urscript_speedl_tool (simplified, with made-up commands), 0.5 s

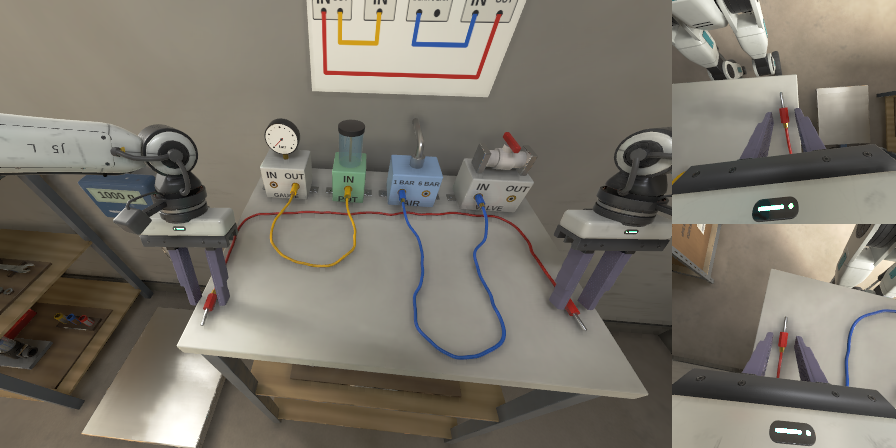R 420 429 230, -1 95 -31, -100 0 2, 40. L -228 431 239, -1 95 -31, -100 0 2, 40. Base. Head 0 46. Camera 453, 0 72 70, 100 0 0

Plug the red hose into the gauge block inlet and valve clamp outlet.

right: speedl(in_tool([-0.003, 0.000, 0.014, 0.00, 0.00, 0.00]), a=5)
right: rq_move(254)
left: speedl(in_tool([-0.004, 0.001, 0.013, 0.00, 0.00, 0.00]), a=5)
left: rq_move(254)
set_base([0.000, 0.000, 0.000])
set_head([0.00, 0.00])
